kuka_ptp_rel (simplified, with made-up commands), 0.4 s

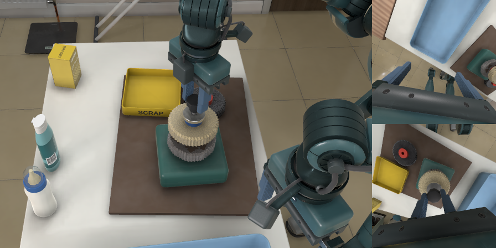R joints 108 20 -90 68 -76 103 -146, 536 -111 209, -1 -1 -100, -26 96 0, 32. L joints 124 27 -112 65 119 -98 35, 543 198 253, 0 0 -100, 0 -100 0, 110. Torso joints 260. Base. Camera 813 379 804, -30 -57 -76, -91 42 5

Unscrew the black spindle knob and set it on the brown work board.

R: PTP_REL {A1 5.72, A2 2.24, A3 -2.62, A4 3.90, A5 5.85, A6 1.02, A7 13.79}
R: GRIP(29.2)
